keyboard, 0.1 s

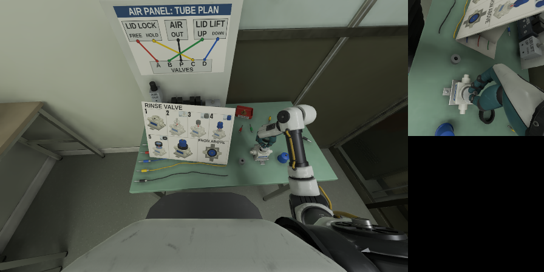R 301 583 340, 26 96 -10, -89 28 35, 2, tips 15 36 124, 24 50 125, 6 56 126, -10 43 56, -22 42 51. Base. Camera 1533, 0 83 56, 100 0 0

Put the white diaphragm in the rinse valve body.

> f2 x2
